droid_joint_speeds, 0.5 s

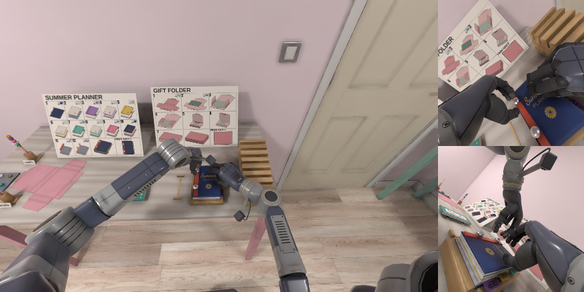R joints -39 6 39 82 87 -45 -93, 538 -19 77, 55 55 -64, 45 45 77, 24, tips 15 28 124, 24 66 126, 6 66 125, -10 40 66, -21 39 60. L joints 26 54 -75 86 30 -70 39, 566 51 92, 0 0 -100, -97 26 0, 23, tips 16 -28 125, 24 -66 126, 6 -66 125, -9 -40 64, -22 -39 57. Torso joints 599. Base. Camera 114 -6 663, 71 -6 -70, -8 -100 0

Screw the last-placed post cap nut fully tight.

[0.00, 0.00, 0.00, 0.00, 0.00, 0.00, 0.00, 0.63, 0.000, 0.000, 0.000, 0.000, 0.000, 0.000, 0.000, 0.000, 0.000, 0.000, 0.000, 0.000, 0.000, 0.000, 0.000, -0.17, -0.11, 0.02, 0.13, -0.45, -0.50, 0.80, 0.76, 0.000, 0.000, 0.000, 0.000, 0.000, 0.000, 0.000, 0.000, 0.000, 0.000, 0.000, 0.000, 0.002, 0.000, 0.002, 0.001, 0.000, 0.000, 0.000]
